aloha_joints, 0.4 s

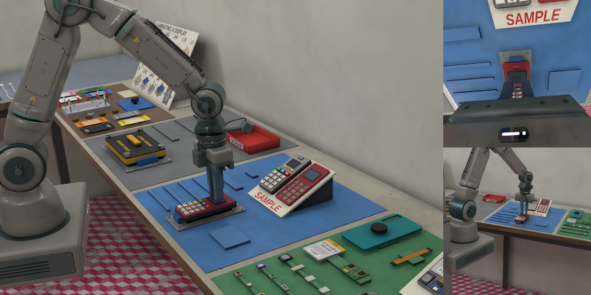R joints -2 21 -16 116 8 44 -35, 489 -82 50, 0 0 -100, 30 -95 0, 16. Torso joints 409. Base. Camera 334 -1283 631, 13 92 -36, 98 -17 -7
[-0.043, 0.366, -0.272, 2.021, 0.133, 0.772, -0.614, 0.15, 0.409, 0.000, 0.000, 0.000]

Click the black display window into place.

[-0.041, 0.371, -0.271, 2.024, 0.135, 0.766, -0.616, 0.15, 0.409, 0.000, 0.000, -0.001]
